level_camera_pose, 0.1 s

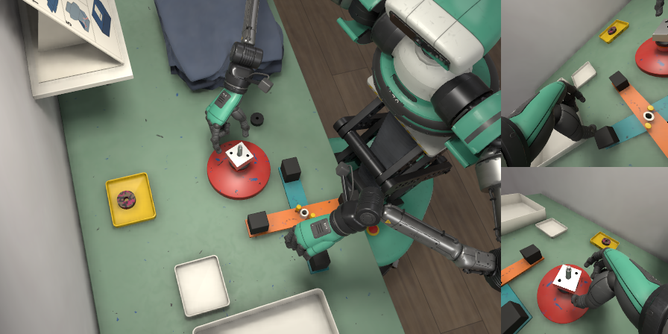R 11 1247 654, 25 91 -34, -82 1 -58, 44, tips 15 6 124, 15 88 126, 6 44 74, -9 40 64, -21 39 59. L 183 1225 387, 1 100 -1, 97 0 25, 35, tips 15 -12 124, 15 -82 125, 6 -43 75, -10 -40 66, -21 -39 59. Camera 1369, 4 91 42, 100 -5 0
R503812413525591466418501442044t500500500i500500500m500500500r500500500l500500500 L546806347501600499597500525035t500500500i500500500m500500500r500500500l500500500

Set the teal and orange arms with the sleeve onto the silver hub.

R507802415520593470415501447037t500505500i500497500r500500501l500501500 L548809346501600499597499525036t500501500i500499500m500500499l500500501
